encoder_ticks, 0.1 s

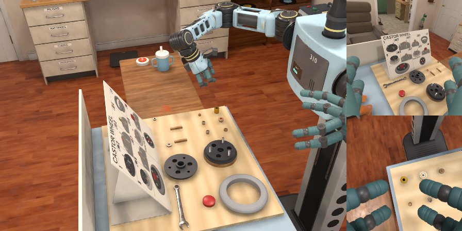R joints 83 58 -83 103 112 -111 -25, 362 -245 184, -52 5 -86, 22 97 -8, 32, tips 19 -24 109, 19 24 109, -19 24 109, -19 -24 109. L joints -4 48 73 134 -68 91 -90, 334 345 446, 78 -56 -28, -55 -83 11, 112, tips 19 66 131, 19 -66 131, -19 -66 131, -19 66 131. Torso joints 741. Base. Camera 721 883 942, -14 -78 -62, -98 21 -4
2994,2704,1108,3224,3324,783,1763,32,19,-24,109,19,24,109,-19,24,109,-19,-24,109,2005,2592,2873,3577,1277,3079,1024,112,19,66,131,19,-66,131,-19,-66,131,-19,66,131,741,0,0,2048

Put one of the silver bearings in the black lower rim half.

2959,2692,1103,3323,3214,846,1570,32,19,-24,109,19,24,109,-19,24,109,-19,-24,109,2004,2590,2873,3577,1276,3079,1022,112,19,66,131,19,-66,131,-19,-66,131,-19,66,131,742,0,0,2048
